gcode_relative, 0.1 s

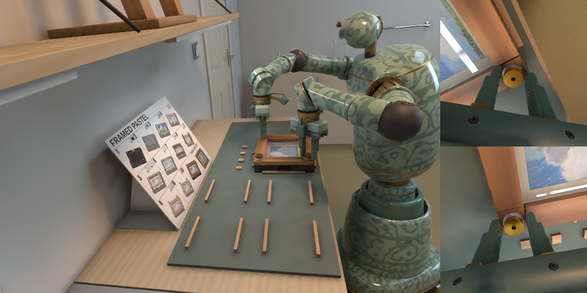R 530 126 70, 0 2 -100, -3 100 2, 33. L 370 324 70, -1 0 -100, -75 66 1, 33. Base. Camera 434 1290 531, 21 -89 -40, -98 -19 -10

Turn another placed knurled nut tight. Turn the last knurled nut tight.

T1 G91 G1 X0.0 Y-0.3 Z-0.6 A-0.1 B-0.3 C4.4 S33.4
T2 G91 G1 X0.1 Y-0.2 Z-0.4 A0.2 B0.1 C4.6 S33.9
